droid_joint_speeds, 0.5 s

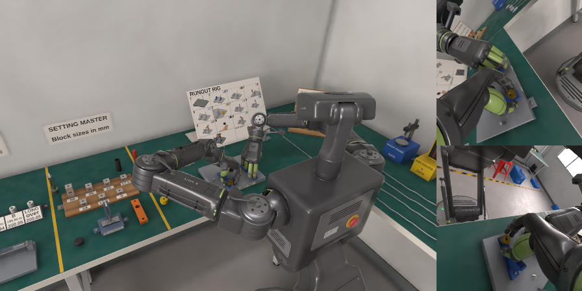R joints 86 31 -91 89 124 -79 -80, 410 -60 49, -1 0 -100, -69 72 1, 30, tips 15 24 124, 24 70 126, 6 69 125, -10 41 65, -21 39 59. L joints 101 41 -110 109 114 -42 -34, 409 59 46, 0 0 -100, -1 100 0, 30, tips 15 -24 124, 24 -69 126, 6 -70 125, -10 -39 64, -22 -40 58. Torso joints 368. Base. Camera -386 585 882, 71 -42 -57, -49 -87 2

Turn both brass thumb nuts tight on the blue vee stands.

[0.02, -0.35, -0.03, -0.34, -0.03, -0.62, -0.86, 0.68, 0.000, 0.000, 0.000, 0.000, 0.000, 0.000, 0.000, 0.000, 0.000, 0.000, 0.000, 0.000, 0.000, 0.000, 0.000, 0.25, -0.01, -0.30, 0.41, -1.37, 0.22, 2.20, 0.69, 0.000, 0.000, 0.000, 0.000, 0.000, 0.000, 0.000, 0.000, 0.000, -0.001, -0.003, 0.004, 0.002, 0.002, 0.002, 0.003, 0.000, 0.000, 0.000]
